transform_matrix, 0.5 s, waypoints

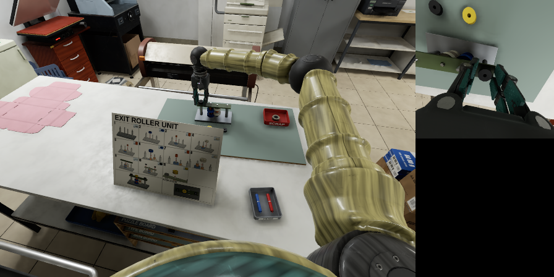R 934 -358 115, 0 1 -100, 61 79 0, 35. Base. Head -24 46. Camera 124 -34 725, 64 -28 -72, -41 -91 0
matrix: -0.789 0.614 -0.002 0.934 0.614 0.789 0.005 -0.358 0.005 0.003 -1.000 0.115; gripper: 0.035
base: 0.000 0.000 0.000
head: -0.422 0.799

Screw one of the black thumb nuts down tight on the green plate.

matrix: -0.999 -0.052 0.001 0.934 -0.052 0.999 0.003 -0.358 -0.001 0.003 -1.000 0.115
head: -0.420 0.798
